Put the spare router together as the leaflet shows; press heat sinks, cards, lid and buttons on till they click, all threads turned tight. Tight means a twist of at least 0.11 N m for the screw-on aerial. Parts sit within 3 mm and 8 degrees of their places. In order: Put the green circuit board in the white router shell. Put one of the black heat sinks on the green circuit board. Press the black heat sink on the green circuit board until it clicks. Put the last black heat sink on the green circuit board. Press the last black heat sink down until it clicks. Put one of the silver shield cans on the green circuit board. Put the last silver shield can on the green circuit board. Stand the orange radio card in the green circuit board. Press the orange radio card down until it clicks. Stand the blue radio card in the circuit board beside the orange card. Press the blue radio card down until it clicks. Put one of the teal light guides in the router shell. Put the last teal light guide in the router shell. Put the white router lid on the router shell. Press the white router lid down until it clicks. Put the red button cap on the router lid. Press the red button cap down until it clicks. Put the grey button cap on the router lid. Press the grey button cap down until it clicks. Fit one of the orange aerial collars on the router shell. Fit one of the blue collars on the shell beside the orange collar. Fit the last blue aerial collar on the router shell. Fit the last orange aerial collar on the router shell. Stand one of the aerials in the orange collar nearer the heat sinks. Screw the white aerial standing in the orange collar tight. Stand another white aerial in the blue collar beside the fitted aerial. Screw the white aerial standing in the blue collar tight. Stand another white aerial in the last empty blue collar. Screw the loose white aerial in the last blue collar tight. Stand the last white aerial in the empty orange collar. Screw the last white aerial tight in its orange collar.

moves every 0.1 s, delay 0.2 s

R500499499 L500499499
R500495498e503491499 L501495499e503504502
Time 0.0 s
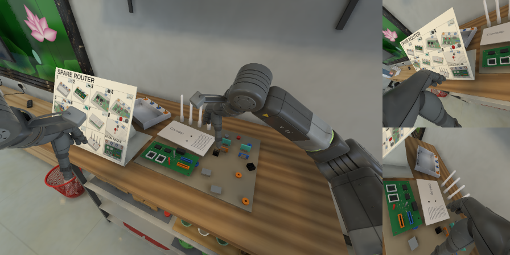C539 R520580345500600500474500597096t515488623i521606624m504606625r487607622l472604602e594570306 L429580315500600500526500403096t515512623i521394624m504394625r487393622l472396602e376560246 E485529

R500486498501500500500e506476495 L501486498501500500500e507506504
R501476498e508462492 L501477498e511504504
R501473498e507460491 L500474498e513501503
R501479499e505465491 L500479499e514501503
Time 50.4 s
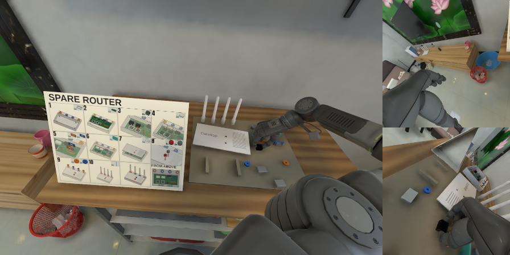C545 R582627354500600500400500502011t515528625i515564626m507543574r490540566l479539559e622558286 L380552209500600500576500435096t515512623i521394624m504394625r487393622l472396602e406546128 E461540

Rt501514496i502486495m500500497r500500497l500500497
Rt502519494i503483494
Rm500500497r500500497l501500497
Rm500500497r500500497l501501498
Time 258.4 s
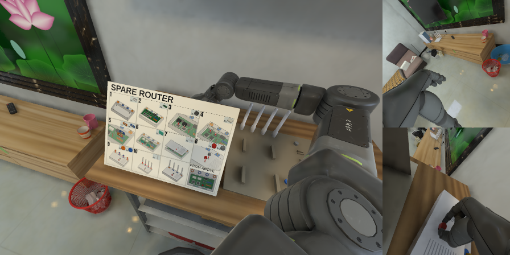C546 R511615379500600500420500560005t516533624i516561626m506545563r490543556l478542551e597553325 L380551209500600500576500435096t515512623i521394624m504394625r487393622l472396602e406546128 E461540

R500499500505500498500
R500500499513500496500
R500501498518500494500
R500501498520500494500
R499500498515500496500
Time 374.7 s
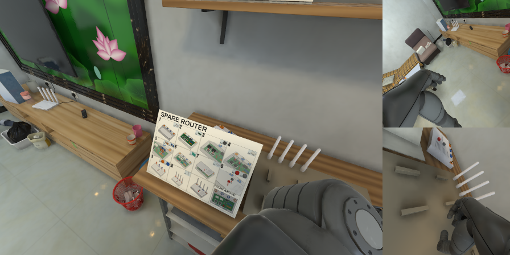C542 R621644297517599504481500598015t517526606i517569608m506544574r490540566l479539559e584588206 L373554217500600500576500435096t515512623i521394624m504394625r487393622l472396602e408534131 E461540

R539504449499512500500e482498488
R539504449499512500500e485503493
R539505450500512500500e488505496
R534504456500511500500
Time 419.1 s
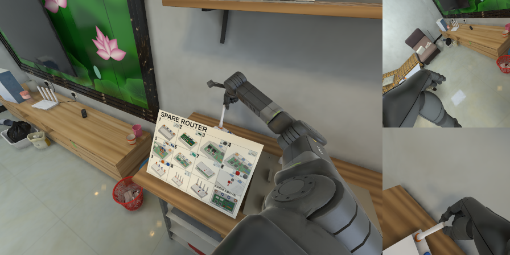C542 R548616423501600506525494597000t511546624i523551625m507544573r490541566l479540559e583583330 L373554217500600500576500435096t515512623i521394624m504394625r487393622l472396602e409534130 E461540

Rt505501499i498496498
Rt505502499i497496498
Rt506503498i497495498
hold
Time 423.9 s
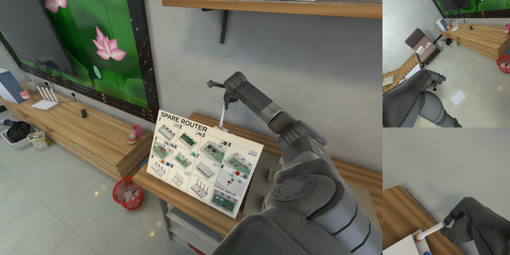C542 R548616423501600506525494597000t514540624i517550625m507545564r490543557l479541552e583583331 L373554217500600500576500435096t515512623i521394624m504394625r487393622l472396602e409534130 E461540

hold
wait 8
R499500500500503500500
R499500500500509501500
R499500501500514501500t502507498i501494498
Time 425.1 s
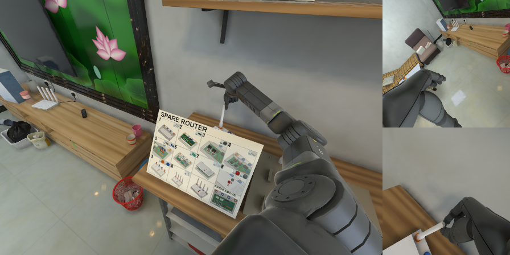C542 R548616423501600506527494596000t514540624i517550625m506544566r490542558l478541553e583583331 L373554217500600500576500435096t515512623i521394624m504394625r487393622l472396602e409534130 E461540

R499499501500517501500t502506499i500495499
R499499501500517501500t502507498i500494498
R499500500500517501500t503509497i501492497m500501499r500500499l500500499
R499500500500517501500t503510497i502491497m500501498r500501498
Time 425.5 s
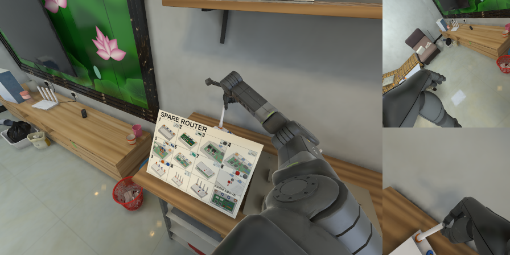C542 R548616423501600506547494588000t513539624i517550625m506544566r490542558l478541553e578585333 L373554217500600500576500435096t515512623i521394624m504394625r487393622l472396602e409534130 E461540

R499500501500518500500t504512496i502490496m500501498l500501499
R499500501500518500500t504513496i502489496m500500498l500501499
R500500500500517501500t504514495i502488495
R500500500500517501500
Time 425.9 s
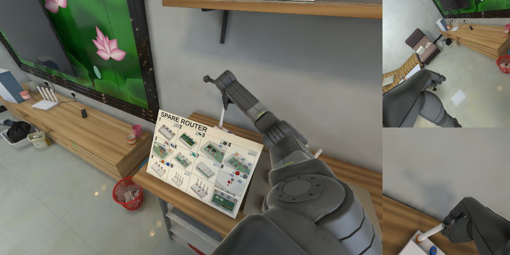C542 R548616423501600506564495576000t513540624i518549625m506545564r490543557l478542552e571587335 L373554217500600500576500435096t515512623i521394624m504394625r487393622l472396602e409534130 E461540

R500500501500518501500t504512496i500490496
R499499501500516500500t503514496i498489495
R499500500500512500500
R499500500500508500500t504511497i501492497
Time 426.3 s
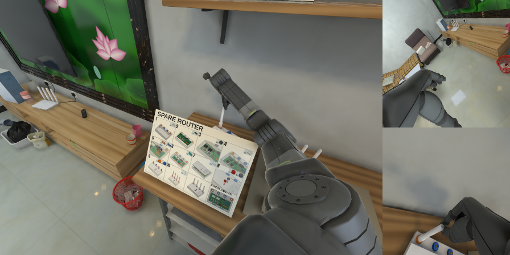C542 R548615423501600506580496560000t512540624i517549625m506545563r490543557l478542551e565587338 L373554217500600500576500435096t515512623i521394624m504394625r487393622l472396602e409534130 E461540

R499500500500506500500i501493497m500500501l501500501
R499500501500505500500t504510497
R500500500500506500500t505510497m500500502r500500501l501499501
R500500500500506500500t505514495i502488495m500500501
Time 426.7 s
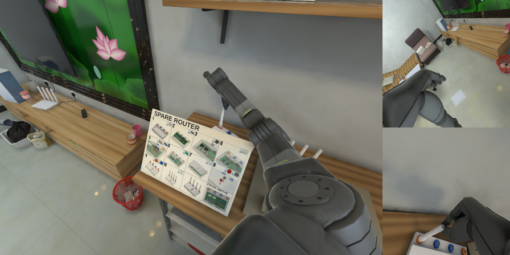C542 R548615423501600506585496552000t511541624i517549625m506545564r490543557l478542552e562587338 L373554217500600500576500435096t515512623i521394624m504394625r487393622l472396602e409534130 E461540

R500500500500506500500m500500499r500500499l500500499
R499500501500505501500
R499500501500507501500
R499500500500512501500
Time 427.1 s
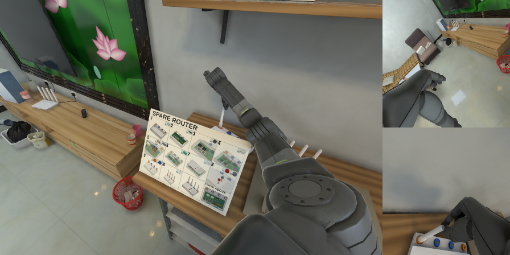C542 R548616422501600506589496545000t511542624i517549625m506545563r490543556l478542551e560587339 L373554217500600500576500435096t515512623i521394624m504394625r487393622l472396602e409534130 E461540

R499500500500516501500m500500499
R499500500500514500500
R499500501500508500500
R499500501
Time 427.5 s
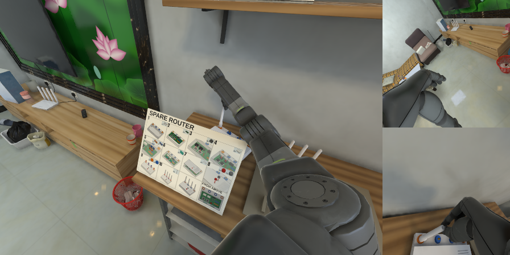C542 R548616422501600506596497528000t510542624i517549625m506545563r490543556l478542551e555585341 L373554217500600500576500435096t515512623i521394624m504394625r487393622l472396602e409534130 E461540

R499500501500501500500
hold
R500500501500500500500
Rt506509497i502492497m500500502r500500501l500500501
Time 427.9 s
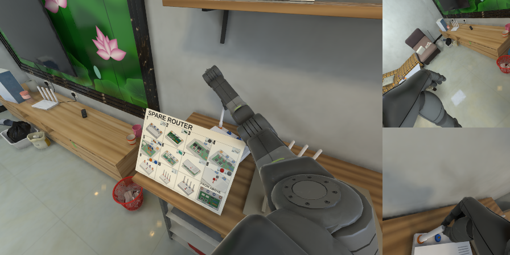C542 R548616422501600506596497527000t510542624i517549625m506545563r490543556l478542551e554585341 L373554217500600500576500435096t515512623i521394624m504394625r487393622l472396602e409534130 E461540

Rt505501499i500500499m500499507r500497503l501497503
Rt505496500i499506500m500499507r500497507l501498505
Rt504495501i498507500m500500506r500499508l500499504
Ri499505501m500500506r500500506l500500503
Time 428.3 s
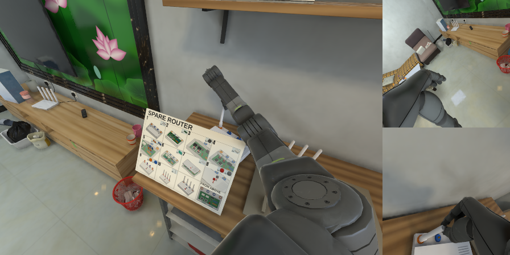C542 R548616422501600506596497527000t512540623i517553625m506544569r490540561l479539555e554585341 L373554217500600500576500435096t515512623i521394624m504394625r487393622l472396602e409534130 E461540

Rt503496501m500499504
Rt503496501m500500502l500500502
Rm500500501
Rt503497501l500500502
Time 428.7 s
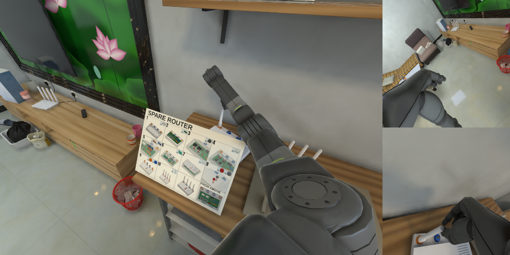C542 R548616422501600506596497527000t514538624i516557626m506543574r490540565l479539557e554585341 L373554217500600500576500435096t515512623i521394624m504394625r487393622l472396602e409534130 E461540

hold
hold
R499500501500494500500
R499500501500483499500t502498501
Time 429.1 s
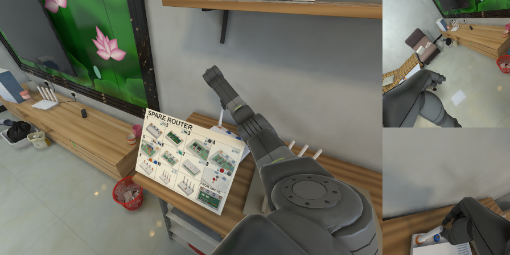C542 R548616422501600506596497528000t515537624i516557626m506543574r490540566l478539559e554585341 L373554217500600500576500435096t515512623i521394624m504394625r487393622l472396602e409534130 E461540

R499499502499473498500
R499499502499469498500
R499499502500467498500
R499499501500466498500t501499500
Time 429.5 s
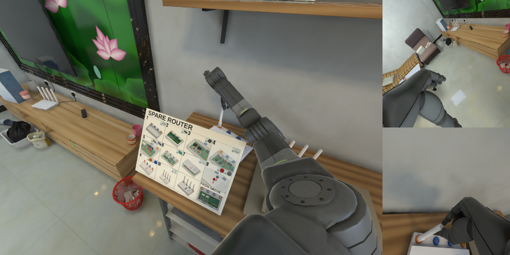C542 R548616423501600506580496559000t516535625i516557626m506543574r490540566l478539559e562587338 L373554217500600500576500435096t515512623i521394624m504394625r487393622l472396602e409534130 E461540

R499499500500466498500
R500499500500466498500t499501499
R500499501500466498500
R500499501499466498500
